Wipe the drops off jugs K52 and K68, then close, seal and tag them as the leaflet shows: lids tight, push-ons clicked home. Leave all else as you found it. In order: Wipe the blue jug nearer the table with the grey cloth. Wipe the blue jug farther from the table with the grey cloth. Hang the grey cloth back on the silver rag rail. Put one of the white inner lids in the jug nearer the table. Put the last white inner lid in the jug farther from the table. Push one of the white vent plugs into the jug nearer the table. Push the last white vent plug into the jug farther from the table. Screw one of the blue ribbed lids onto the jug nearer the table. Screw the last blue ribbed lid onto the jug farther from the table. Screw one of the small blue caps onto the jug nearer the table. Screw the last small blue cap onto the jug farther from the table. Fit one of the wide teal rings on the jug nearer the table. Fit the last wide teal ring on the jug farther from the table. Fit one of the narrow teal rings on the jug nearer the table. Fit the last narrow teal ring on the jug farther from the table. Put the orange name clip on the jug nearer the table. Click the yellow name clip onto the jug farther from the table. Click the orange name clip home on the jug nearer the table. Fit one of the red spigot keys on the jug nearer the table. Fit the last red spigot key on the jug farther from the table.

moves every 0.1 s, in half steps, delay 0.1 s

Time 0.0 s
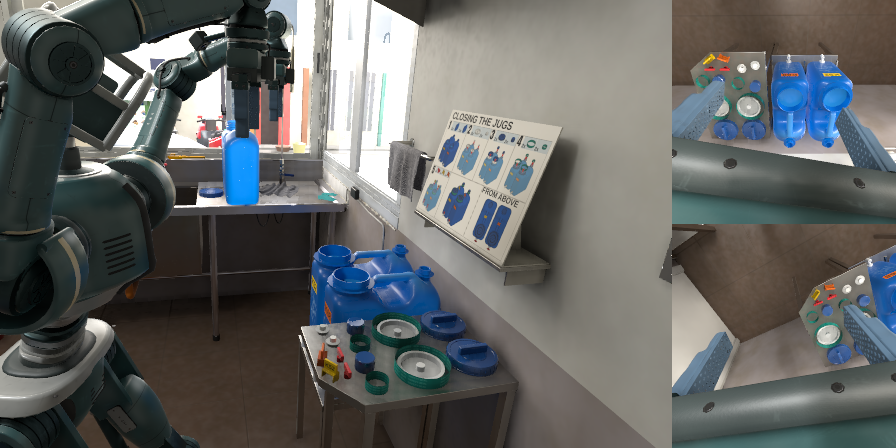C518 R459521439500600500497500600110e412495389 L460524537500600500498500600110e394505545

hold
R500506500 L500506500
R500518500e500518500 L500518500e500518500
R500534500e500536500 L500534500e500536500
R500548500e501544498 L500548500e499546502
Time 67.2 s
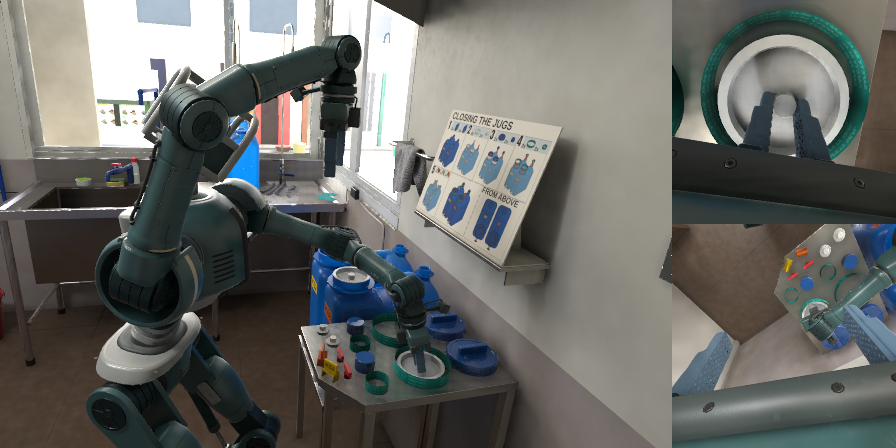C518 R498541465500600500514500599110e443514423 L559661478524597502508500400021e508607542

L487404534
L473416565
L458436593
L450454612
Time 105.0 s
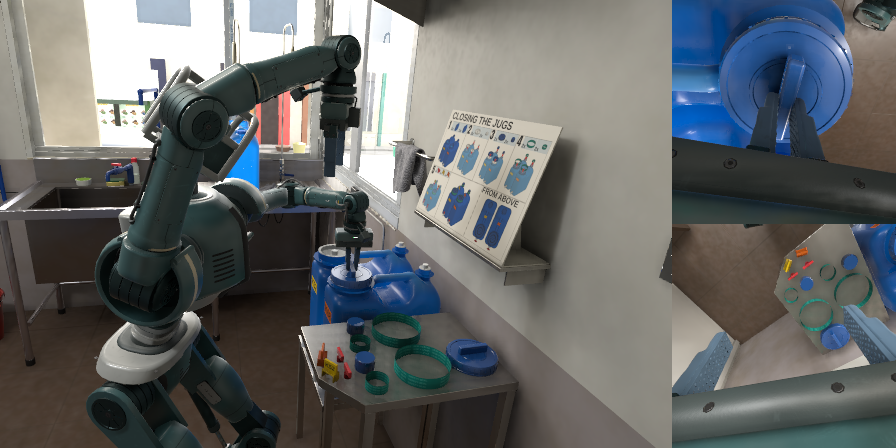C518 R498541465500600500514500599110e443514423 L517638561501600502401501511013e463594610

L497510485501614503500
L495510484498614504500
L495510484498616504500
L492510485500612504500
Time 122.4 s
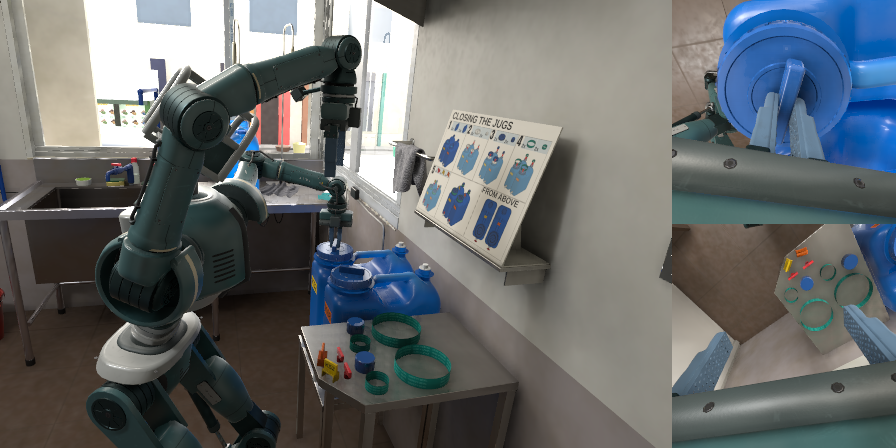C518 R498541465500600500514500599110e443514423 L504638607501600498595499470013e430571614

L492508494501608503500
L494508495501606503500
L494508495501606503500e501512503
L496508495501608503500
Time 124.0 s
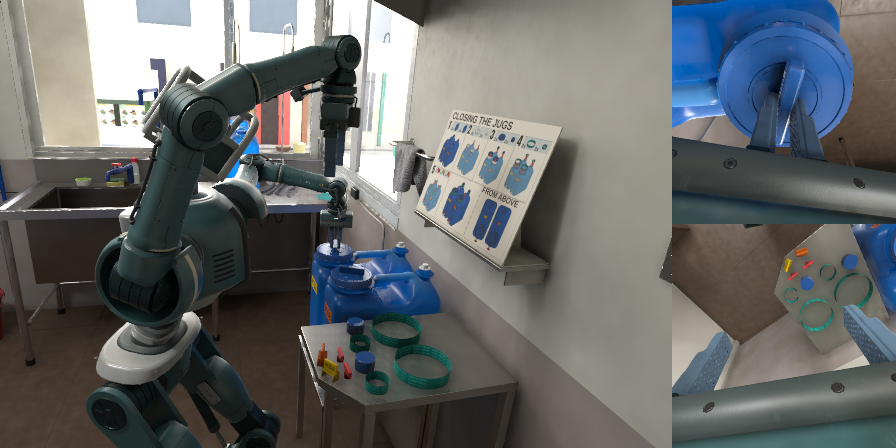C518 R498540465500600500514500599110e443514423 L505639608501600501403501523013e430574615

L498508487502604501500e500504500
L498508487502588501500
L498508487502570501500
L498508487501556503500
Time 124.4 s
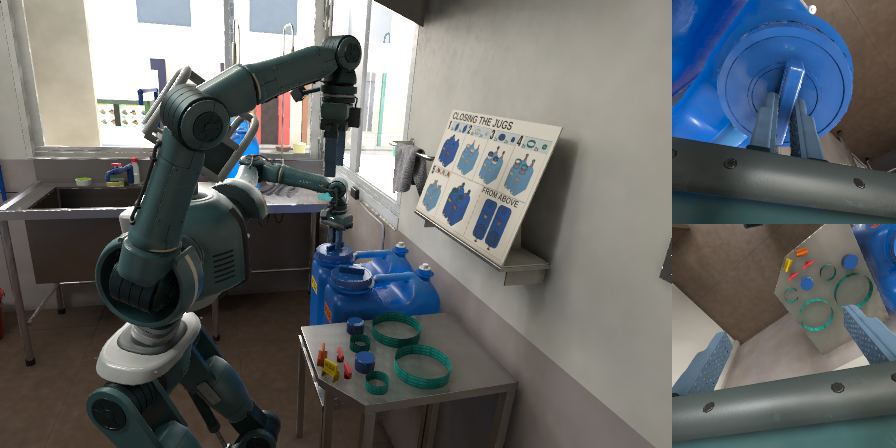C518 R498541465500600500514500599110e443515423 L505640608502600501434500575013e430575615

L496508487499546502500
L496508487499542502500
L496508487499542502500
L496508487499542502500
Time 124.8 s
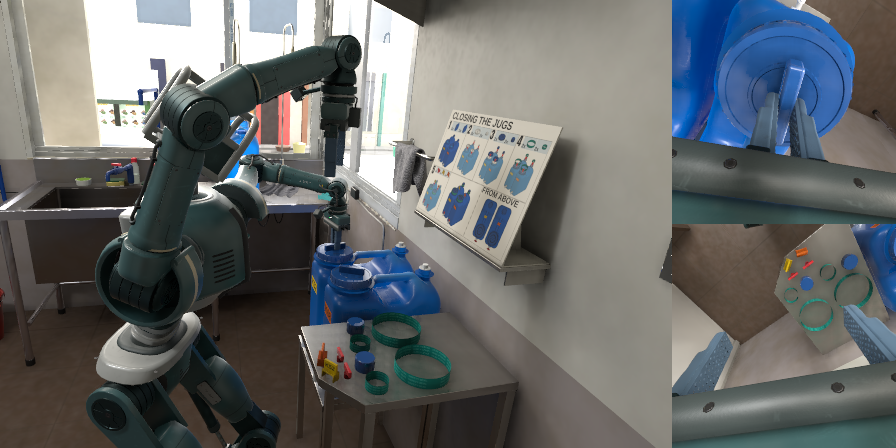C518 R498541465500600500514500599110e443515423 L505640608502600501460500592013e430574615

L495508488499542502500
L495508488501542503500
L495508488499542502500
L500500500498488499500
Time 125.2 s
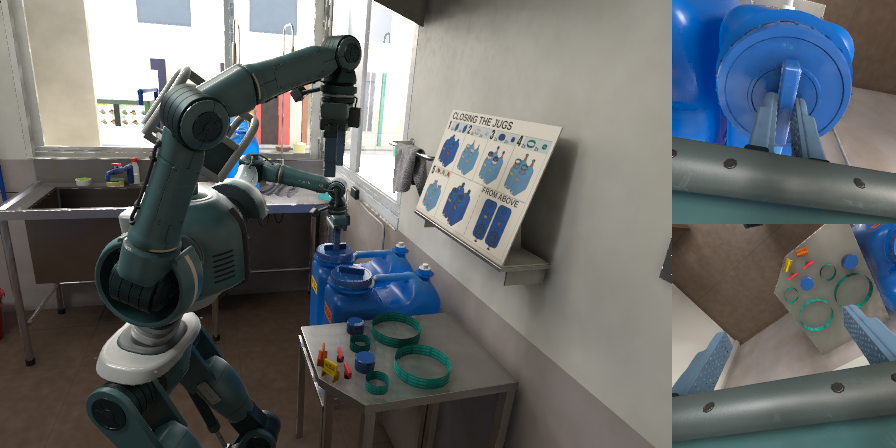C518 R498541465500600500514500599110e443515423 L505640607503600501483499598016e430574615

hold
hold
hold
hold
L501500498500504500515
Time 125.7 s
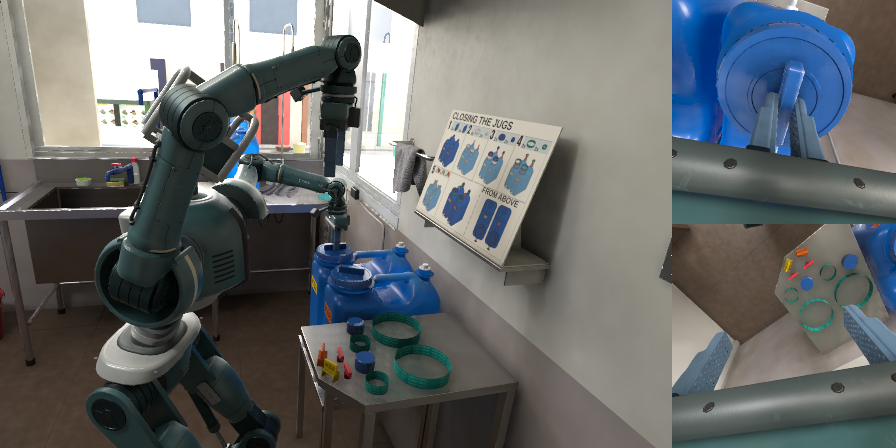C518 R498540465500600500514500599110e443515423 L505640607503600501470500595013e430574615

hold
hold
hold
L500482500
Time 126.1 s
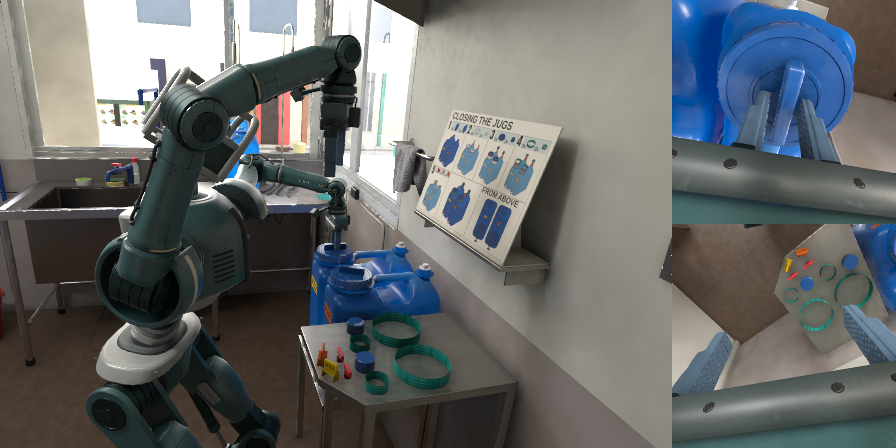C518 R498541465500600500514500599110e443515423 L505640607503600501472500596028e430574615

L500454500
L509442478500482504534
L520454440498454508500
L531476406494428511500
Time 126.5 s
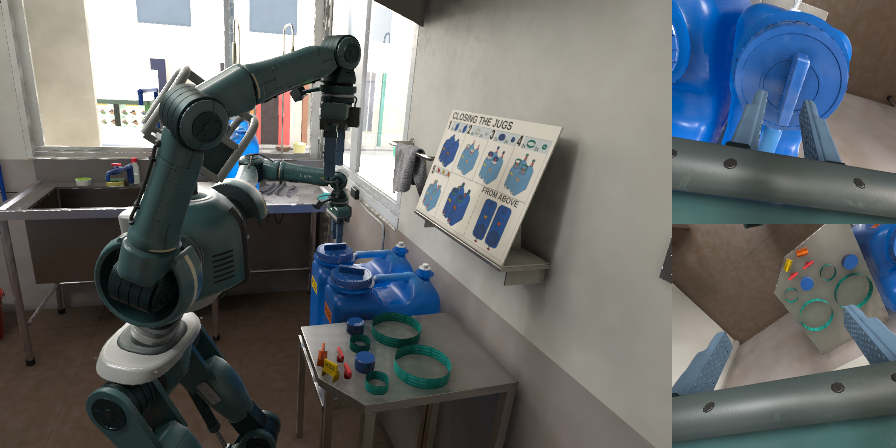C518 R497540465500600500514500599110e443515423 L507630602500600500457500591042e433576615

L538494384491412513500
L542502373487404511500
L544504369486400509500
L545504370483400507500
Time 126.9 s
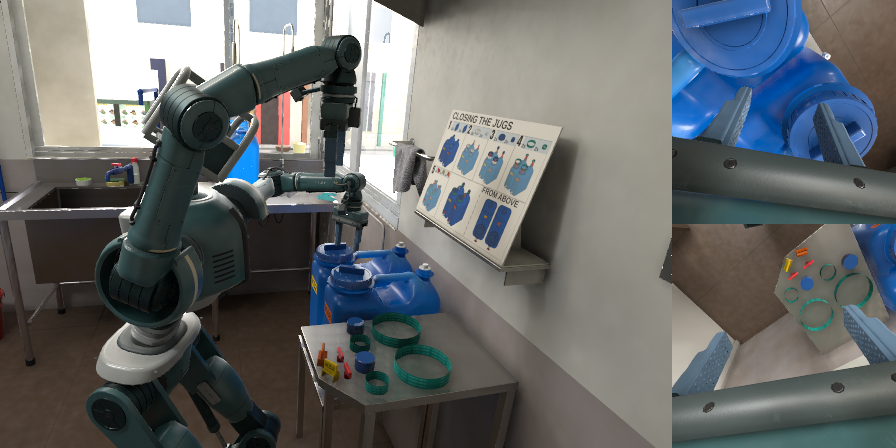C518 R498541465500600500514500599110e443515423 L516629576495599490410500544062e452589614

L547504371482400504500e572542475
L549502372482400500500
L550502370482402495500
L540510376483404493500
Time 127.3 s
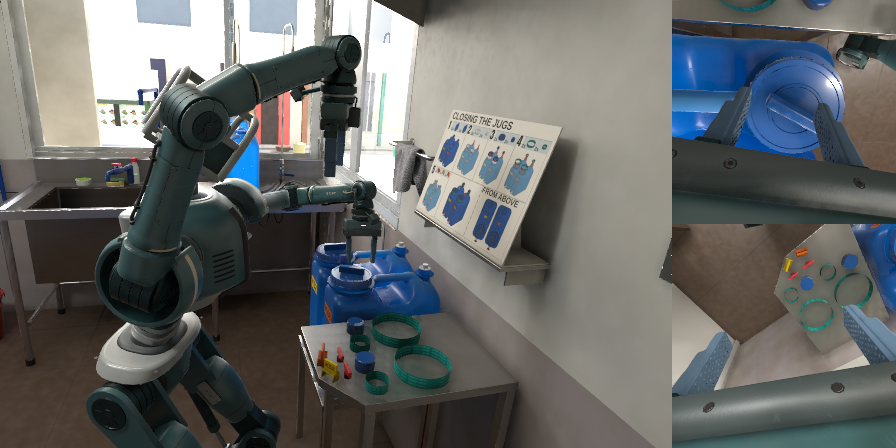C518 R498541465500600500514500599110e443514423 L526630548506597477404500473062e468598607

L525518387484408492500
L498534404488416489500
L468552422489424490500
L447566438490432488500
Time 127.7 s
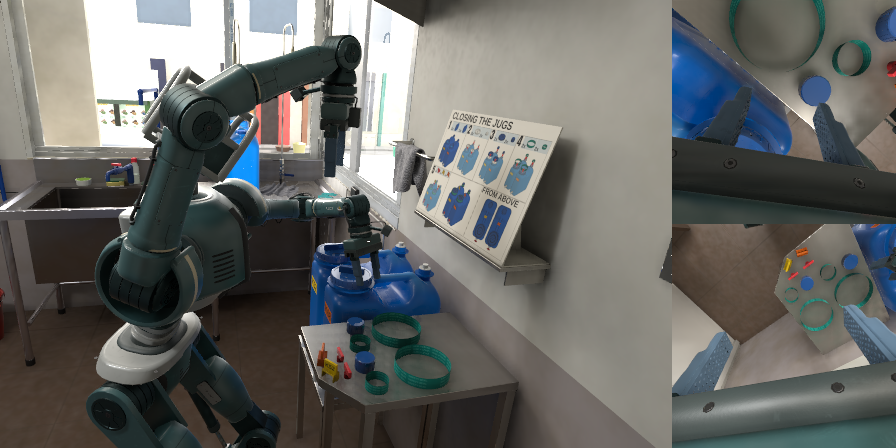C518 R498541465500600500514500599110e443514423 L526637527526594479438501422062e475605601

L434576450491440486500
L446574465491452479500
L478564482487466468500
L498542495486480470500
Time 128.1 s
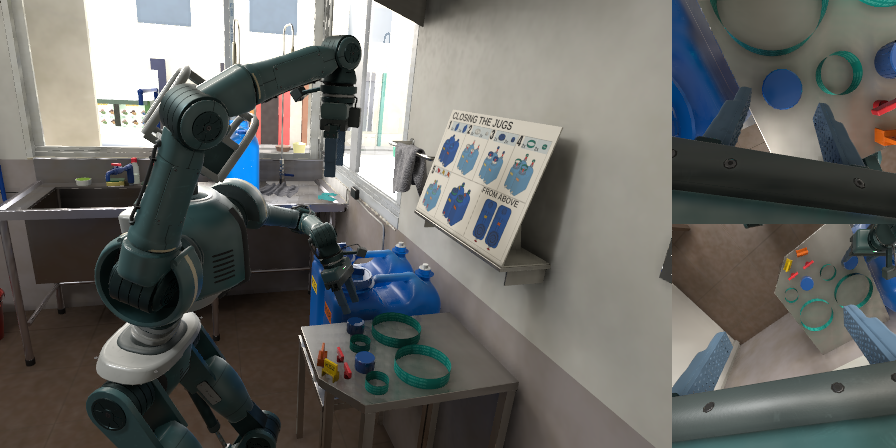C518 R498541465500600500514500599110e443514423 L516652519547587486469501405062e472615599

L502518501
L502504501498500495500
hold
L500500500
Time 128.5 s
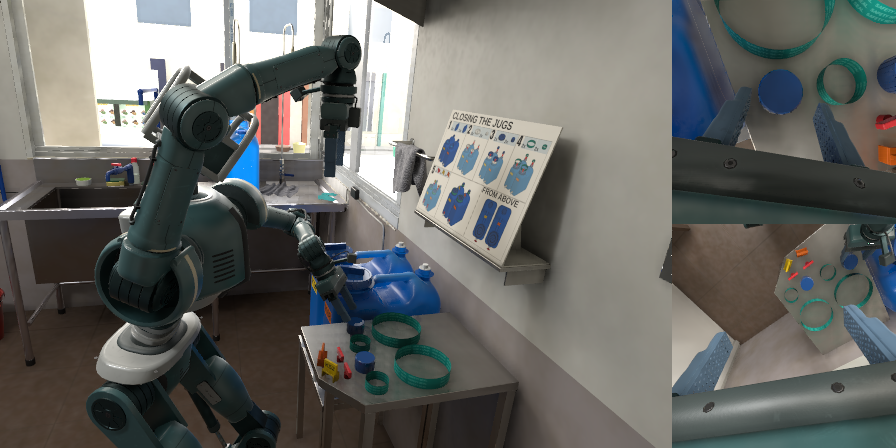C518 R498541465500600500514500599110e443514423 L516654519554583484472500404062e470616601

L507510499502498501500
L520528497502496501500
L524544497500496500500
L520548497
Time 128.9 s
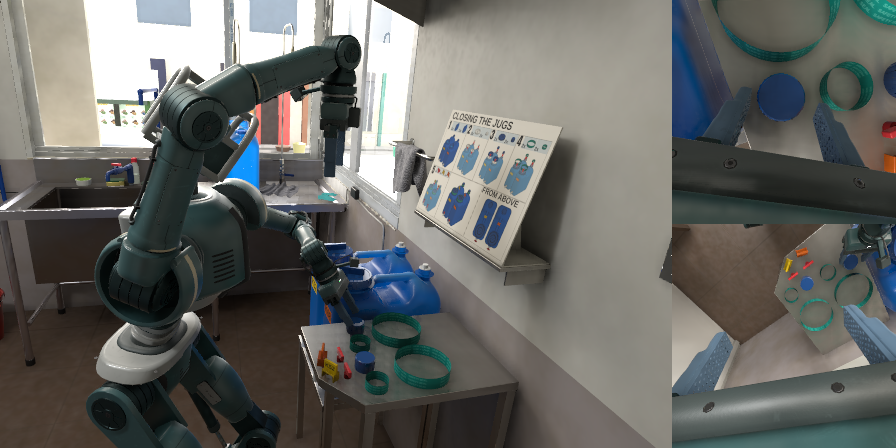C518 R498541465500600500514500599110e443514423 L519660519554583486474500403062e470619599

L513538498
L505522498
L504508497500500500475
L501504498
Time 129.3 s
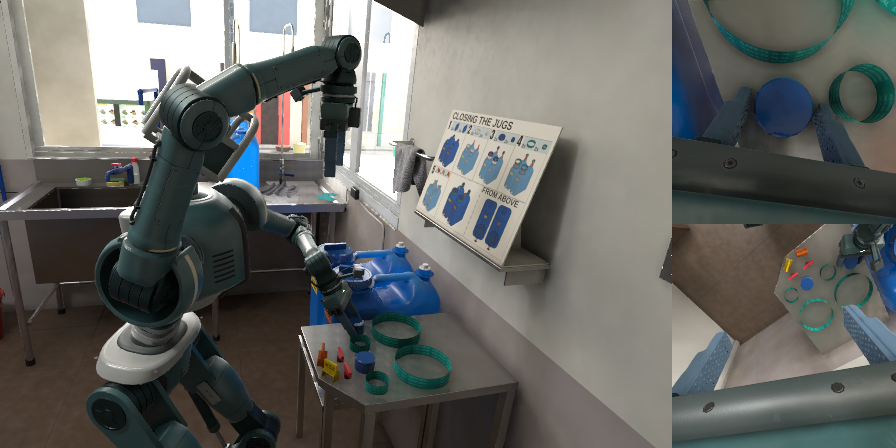C518 R498541465500600500514500599110e443514423 L521665518554583486474500403061e470621598

L500502500
hold
hold
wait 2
L500468500
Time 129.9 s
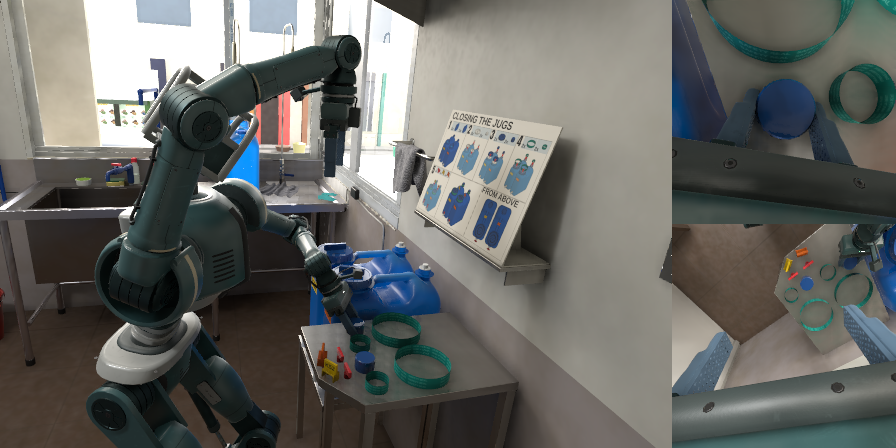C518 R498541465500600500514500599110e443514423 L521665518554583486474500403048e470621598

L503432504
L513408523501496498500
L524400544500492500500e503440524
L538404570500486500500e489430535
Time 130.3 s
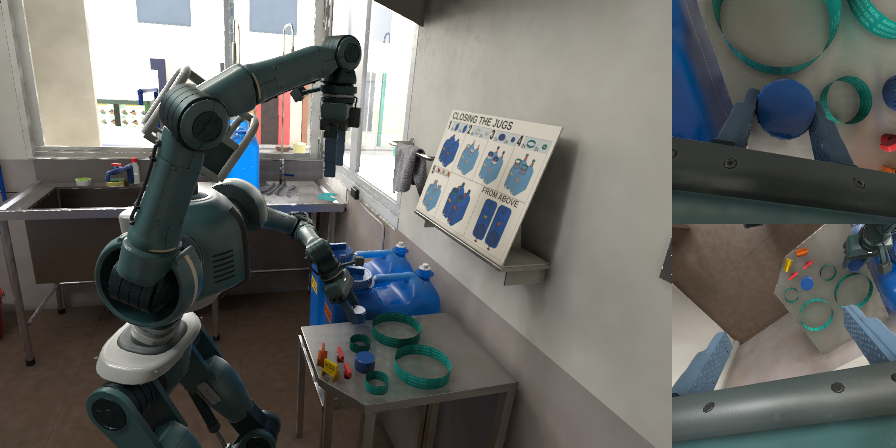C518 R498541465500600500514500599110e443514423 L523651522555583487476501403048e471613601

L548412586500482500500
L552416595500482500500
L553418598500482500500
L555428594500482500500
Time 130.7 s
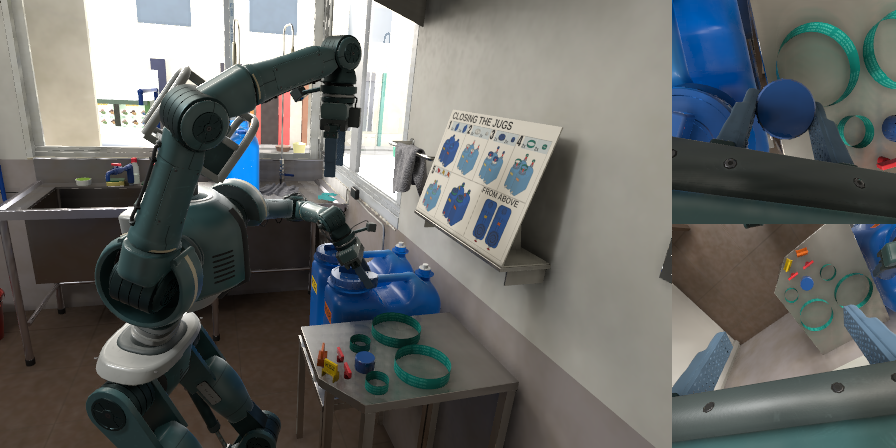C518 R498541465500600500514500599110e443515423 L533632540556583493488500401048e465600608

L558444591501482498500
L567472587501484498500
L576500583500486500500
L584528576500488500500
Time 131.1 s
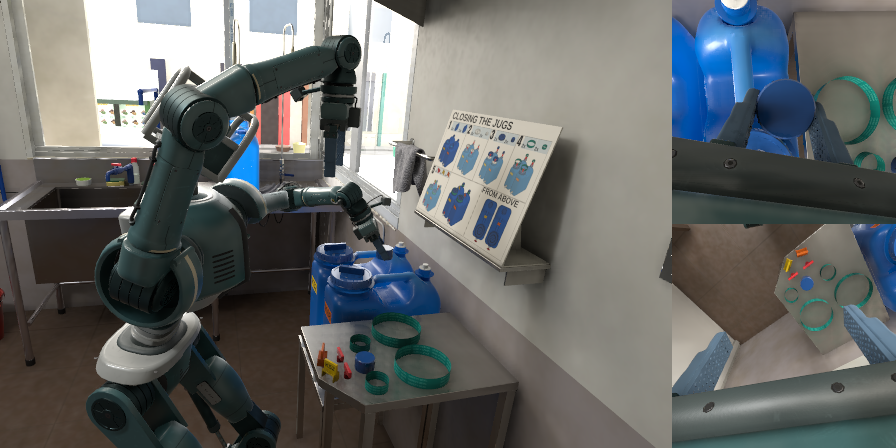C518 R498541465500600500514500599110e443515423 L546622559556583500500500400048e464597609

L588548569501488498500
L572550556
L552540539503494499500
L528522519
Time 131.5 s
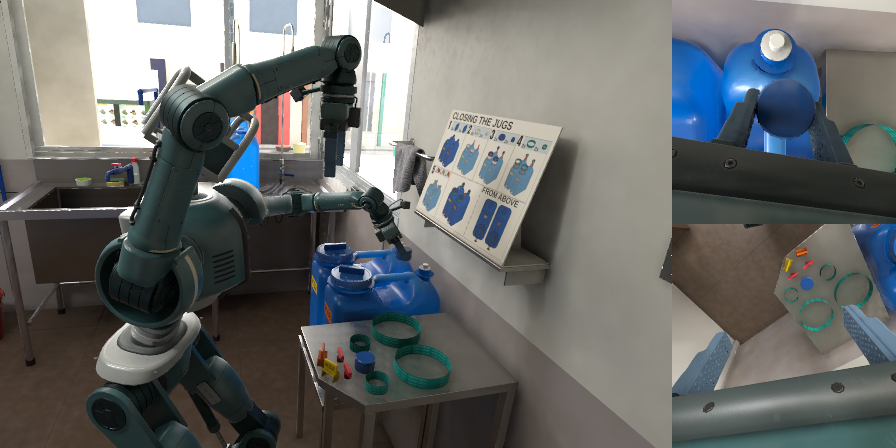C518 R498541465500600500514500599110e443515423 L563630573556583504507500400048e469602606

hold
hold
hold
hold
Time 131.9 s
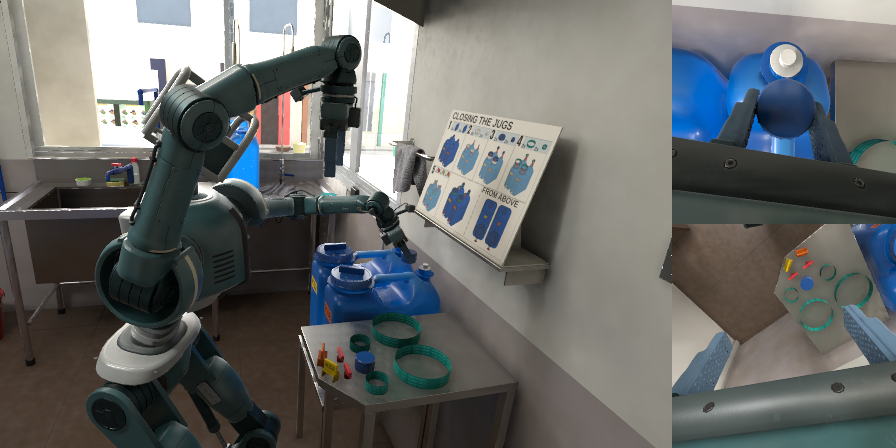C518 R498541465500600500514500599110e443515423 L565632574556583505509500400048e469602605

hold
L519500503
L538500504
L551502506
L553502507500500500500
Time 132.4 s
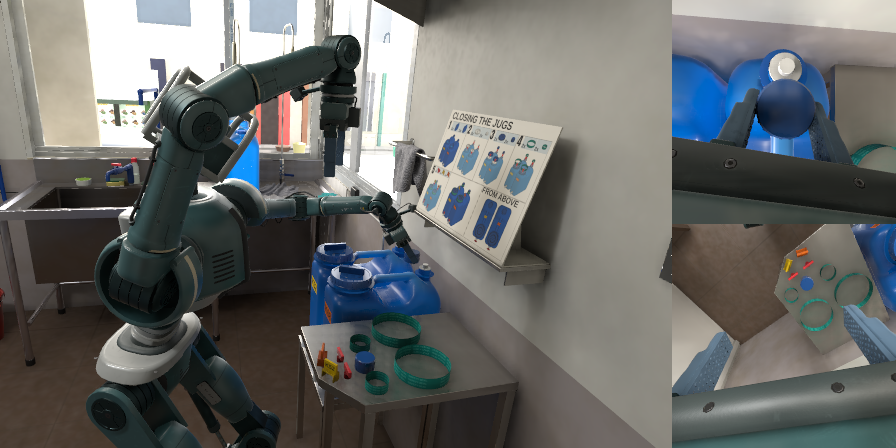C518 R498541465500600500514500599110e443515423 L570632575556583505508500400048e474604602

L546502506
L538502504
L523512503
L508522502
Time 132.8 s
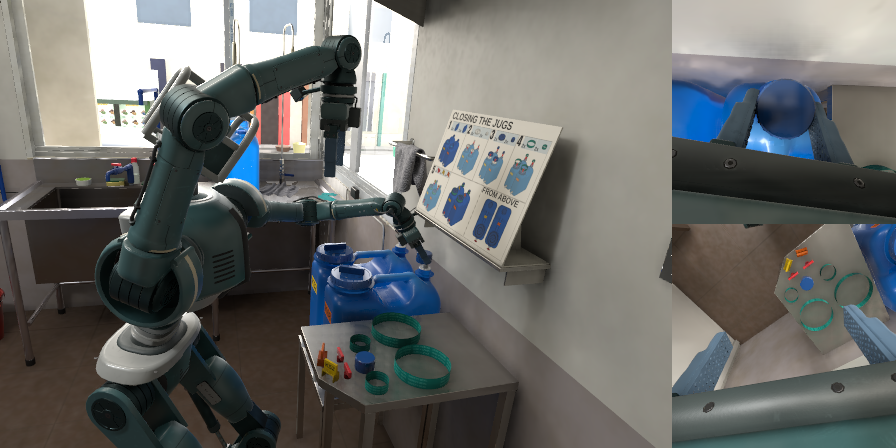C518 R498541465500600500514500599110e443515423 L579633576556583505508500400048e480606597

L502530501
L500530500
L500530500498500499500
L498528499
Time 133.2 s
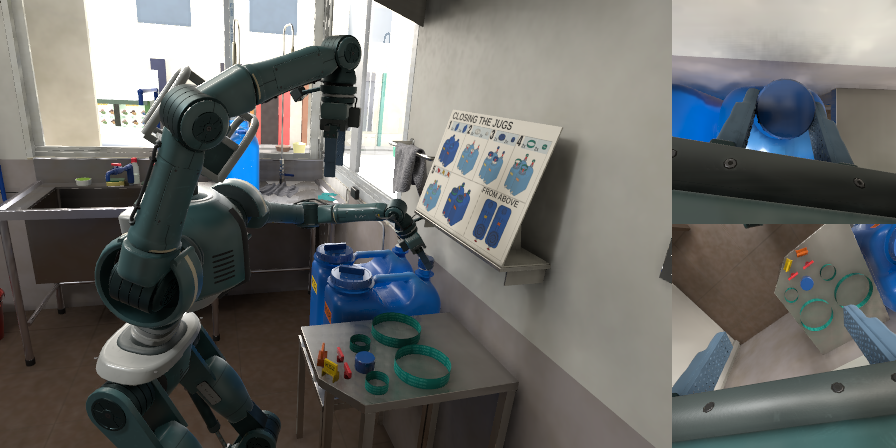C518 R498541465500600500514500599110e443515423 L580639576556583505508500400048e479608597

L500516500
hold
hold
L499508497499520502500
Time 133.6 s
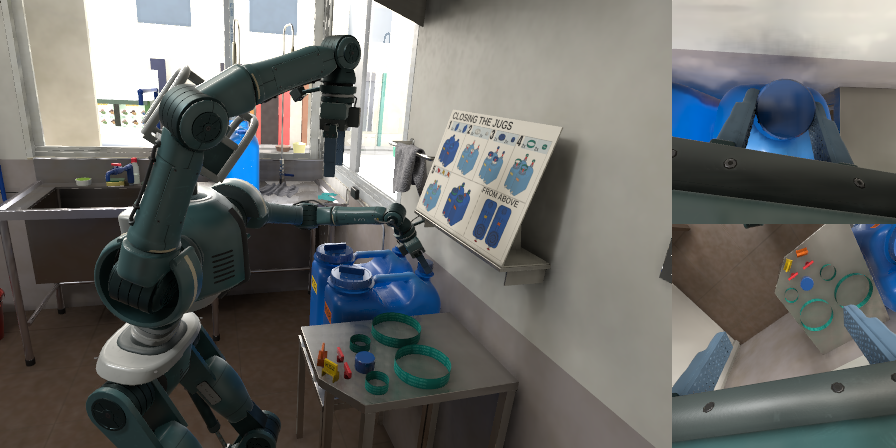C518 R497541465500600500514500599110e443515423 L580641576556582505509500400048e479608597

L500508496499538502500
L501510494499546502500
L501510494499544502510
L500510496500530500507
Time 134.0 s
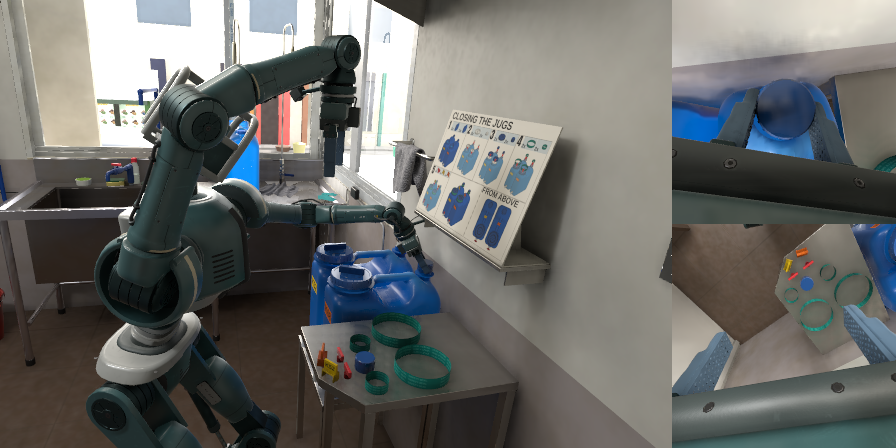C518 R497540465500600500514500599110e443515423 L580641576556582490483500401048e477608599

L502506496
L500498500500502500500
L500498500498498499500
L500498500498482487500
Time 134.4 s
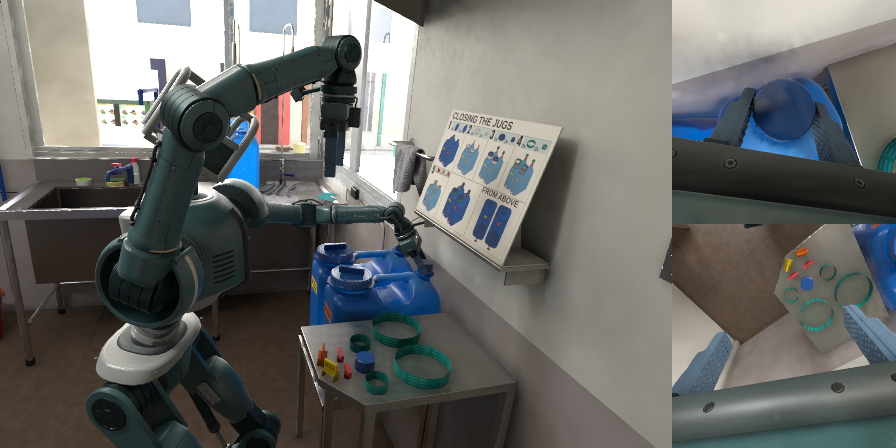C518 R497540465500600500514500599110e443515423 L580642575555582485474500403055e477608599

L497498501497466476500
L494496499498452465500
L492494498500444457500
L492494498501450460500
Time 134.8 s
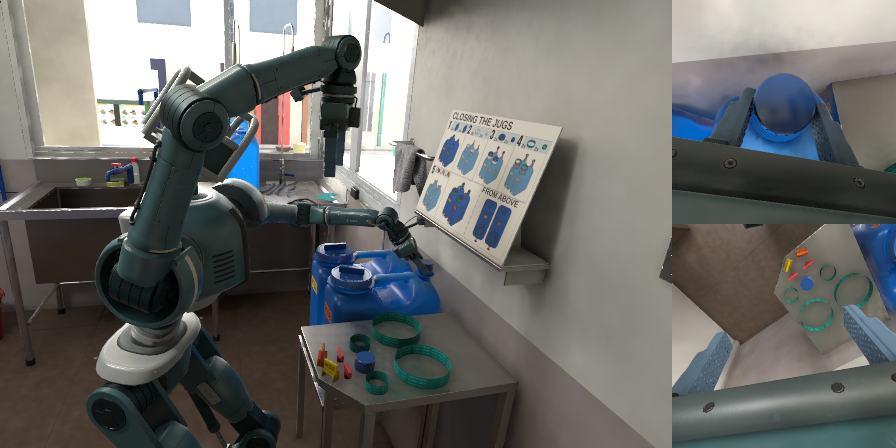C518 R498541465500600500514500599110e443515423 L579642575572570502501501400055e470609603

L492494498502460467500
L498494495501476480500
L505498487
L517500489
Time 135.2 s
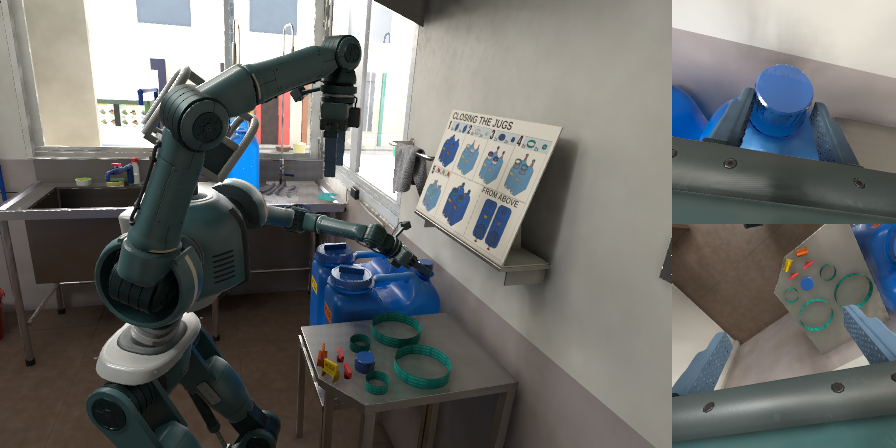C518 R498541465500600500514500599110e443515423 L578640575581554522526500403055e470614602

L532500494
L542500497
L541498499
L526498507
